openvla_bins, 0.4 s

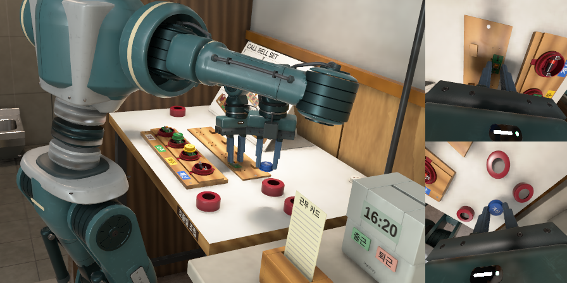R 130 51 1143, -7 93 37, 99 12 -12, 28. L 65 47 1359, -2 97 23, -92 7 -39, 20. Base. Camera 575, 7 -93 -37

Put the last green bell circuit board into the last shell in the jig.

128 128 128 128 128 128 48 128 129 128 128 128 128 0 128 128 128
